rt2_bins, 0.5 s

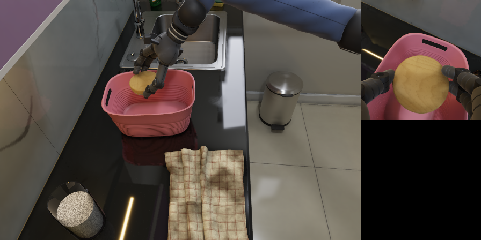R 971 81 207, 30 56 -78, 92 -37 9, 85, tips 0 -56 176, 15 46 179, -15 58 178. Camera 347 365 764, 55 -36 -75, -61 -79 -7

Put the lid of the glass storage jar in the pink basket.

0 129 125 125 128 128 128 137 128 128 128 128 128 128 128 128 128
